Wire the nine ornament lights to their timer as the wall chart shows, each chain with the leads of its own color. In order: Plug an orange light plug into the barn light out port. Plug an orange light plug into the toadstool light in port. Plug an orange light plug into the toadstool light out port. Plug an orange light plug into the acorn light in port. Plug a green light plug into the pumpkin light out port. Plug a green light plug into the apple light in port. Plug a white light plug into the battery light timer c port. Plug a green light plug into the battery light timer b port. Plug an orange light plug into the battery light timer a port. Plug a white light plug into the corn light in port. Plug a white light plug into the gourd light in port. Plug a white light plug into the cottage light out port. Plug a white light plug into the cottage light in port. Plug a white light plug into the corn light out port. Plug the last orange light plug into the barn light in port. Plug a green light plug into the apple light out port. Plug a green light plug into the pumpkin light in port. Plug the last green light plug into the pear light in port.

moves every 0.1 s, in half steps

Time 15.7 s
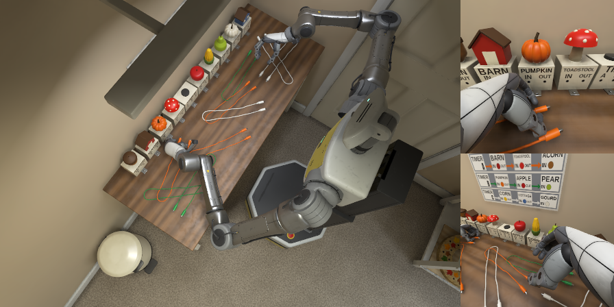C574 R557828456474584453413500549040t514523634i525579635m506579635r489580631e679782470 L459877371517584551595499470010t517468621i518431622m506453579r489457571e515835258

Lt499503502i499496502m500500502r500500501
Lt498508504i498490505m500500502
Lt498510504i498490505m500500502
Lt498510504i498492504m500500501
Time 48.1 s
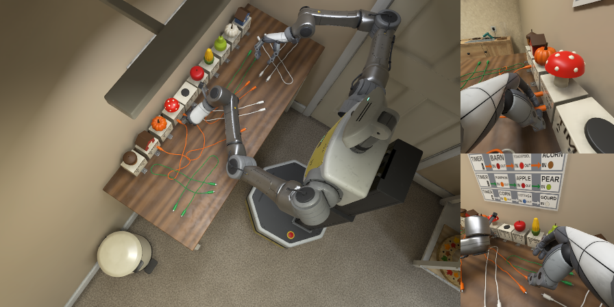C574 R557828456474584453413500549040t514523634i525579635m506579635r489580631e679782470 L467870402455585527551500586000t518460622i520439623m507451567r489453560e530834328

Lt501481492i503517491
L492498502t502479490i503518489
L492500502t502477489i504520488
L492498502t502477489
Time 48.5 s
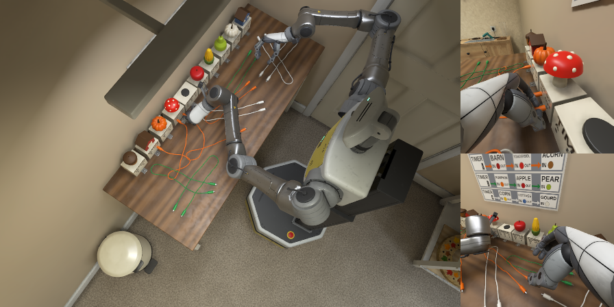C574 R557828456474584453413500549040t514523634i525579635m506579635r489580631e679782470 L467870402455585527551500586000t518460622i519439623m507451567r489453560e530833328

L490498502t502477489
Lt502477489
L491500504t502477489
L493498504t502477489e491488506
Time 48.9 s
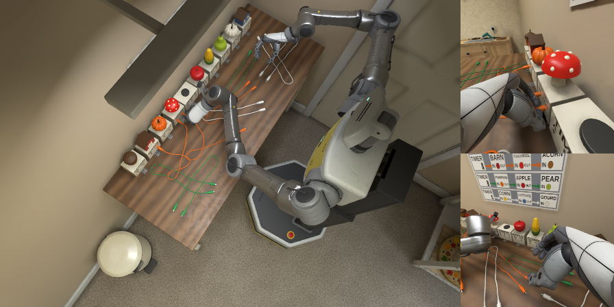C574 R557828457474584453413500549040t514523634i525579635m506579635r489580631e679782470 L466870403455585527551500586000t518460622i520439623m507451567r489453560e530832329

L492498502t502477489e489488506
L490498502t502477489
Lt502477489i503519489
Lt502477489
L494498499t503478490i504520488
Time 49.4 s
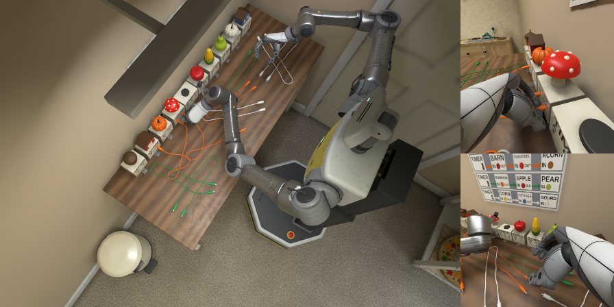C574 R557828456474584453413500549040t514523634i525579635m506579635r489580631e679782470 L466870403455585527551500586000t518460622i520439623m507451567r489453560e529832329

L499498496t502478490e507502505
Lt502477490e509502504
Lt502477490
Lt502477490
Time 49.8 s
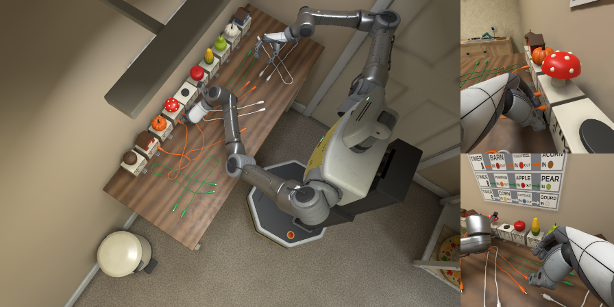C574 R557828457474584452413500549040t514523634i525579635m506579635r489580631e679782470 L466870403455585527552500586000t518460622i519440623m507451567r489453560e530833329

Lt502477489
Lt501482492i503516491
Lt500494498i501506498
L500500498t500501500i499500500
